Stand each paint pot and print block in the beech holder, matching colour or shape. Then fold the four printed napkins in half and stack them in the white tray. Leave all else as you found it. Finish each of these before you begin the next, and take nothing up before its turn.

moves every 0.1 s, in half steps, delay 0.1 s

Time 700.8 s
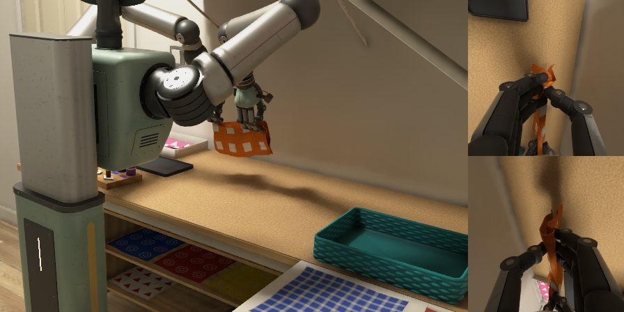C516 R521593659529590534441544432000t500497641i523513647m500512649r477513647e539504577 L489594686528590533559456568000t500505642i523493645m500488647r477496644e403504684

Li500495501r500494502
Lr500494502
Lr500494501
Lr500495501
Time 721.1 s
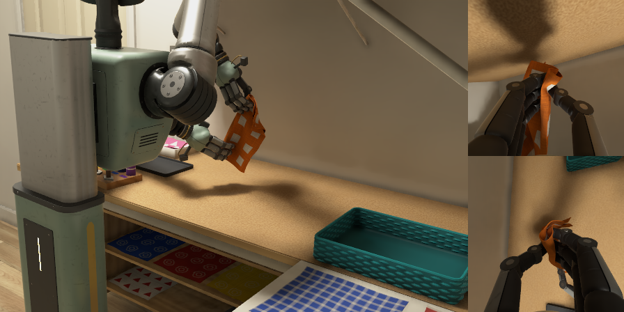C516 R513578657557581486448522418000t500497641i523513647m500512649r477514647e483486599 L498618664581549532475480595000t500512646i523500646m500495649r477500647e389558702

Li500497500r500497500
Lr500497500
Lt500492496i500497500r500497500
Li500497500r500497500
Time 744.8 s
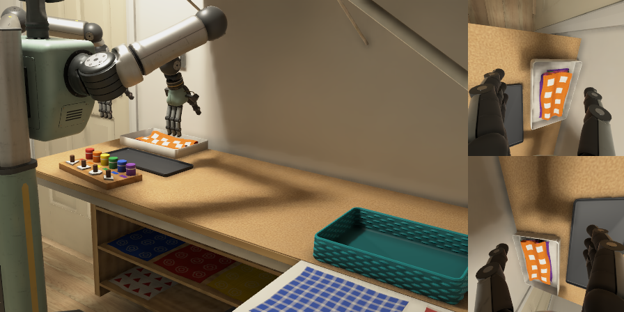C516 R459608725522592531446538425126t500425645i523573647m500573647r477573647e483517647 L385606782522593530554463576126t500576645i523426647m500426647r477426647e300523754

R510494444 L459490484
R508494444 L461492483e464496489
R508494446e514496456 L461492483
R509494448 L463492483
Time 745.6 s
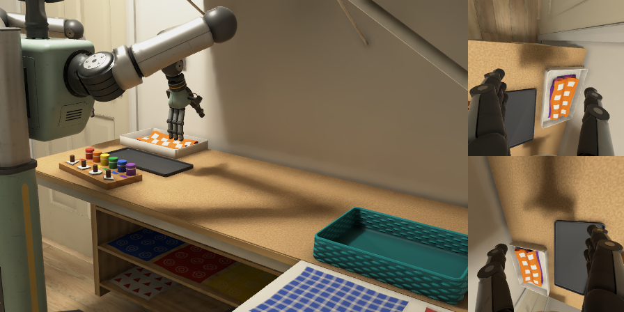C516 R463606705522593531446538425126t500424644i523574647m500574647r477574647e490517628 L370603776522593530554463576126t500576645i523426647m500426647r477426647e283524750

hold
L500498498
hold
hold
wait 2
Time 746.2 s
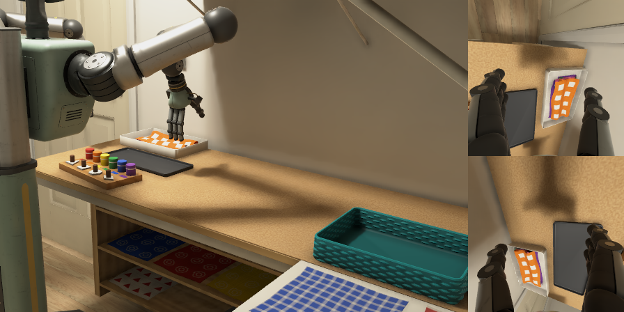C516 R463606704522593531446538425126t500424644i523574647m500574647r477574647e491517627 L370603776522593530554463576126t500576645i523426647m500426647r477426647e283524750

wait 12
R500498502
hold
hold
hold
hold
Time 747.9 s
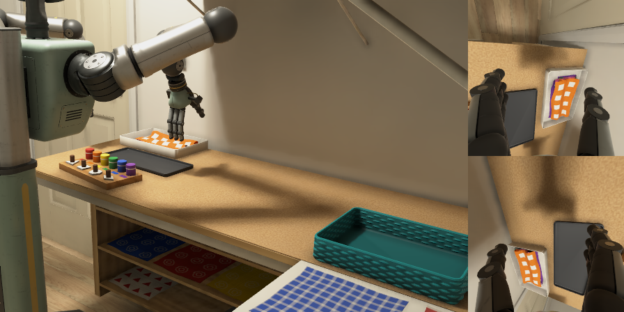C516 R464606704522593531446538425126t500424644i523574647m500574647r477574647e491517627 L370603776522593530554463576126t500576645i523426647m500426647r477426647e283524750

hold
hold
hold
hold
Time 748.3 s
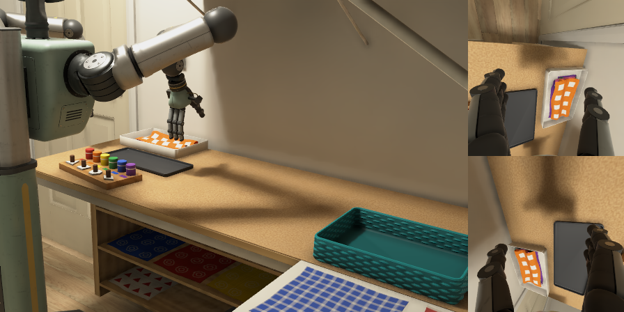C516 R464606704522593531446538425126t500424644i523574647m500574647r477574647e491517627 L370603776522593530554463576126t500576645i523426647m500426647r477426647e283524750

hold
hold
hold
hold
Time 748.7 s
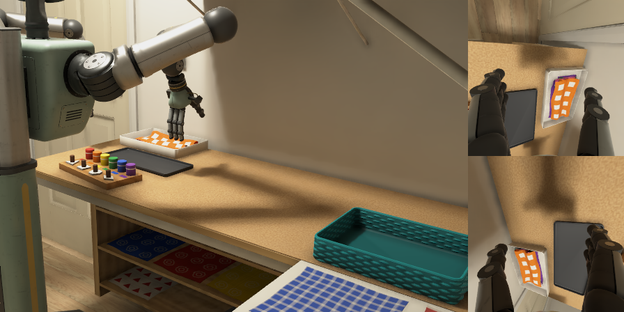C516 R464606704522593531446538425126t500424644i523574647m500574647r477574647e491517627 L370603776522593530554463576126t500576645i523426647m500426647r477426647e283524750

done
